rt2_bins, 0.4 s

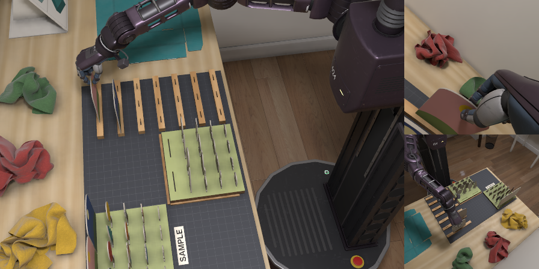R 727 -203 145, 7 0 -100, 100 -1 7, 0, tips 13 32 105, 13 48 106, 5 37 62, -8 33 56, -18 33 50. Base. Camera 571 720 1206, -9 -55 -83, -99 16 0

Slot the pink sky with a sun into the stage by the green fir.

0 129 128 161 128 128 128 255 129 130 127 129 126 127 128 128 126 128 128 126 128 128 126 128 128 128
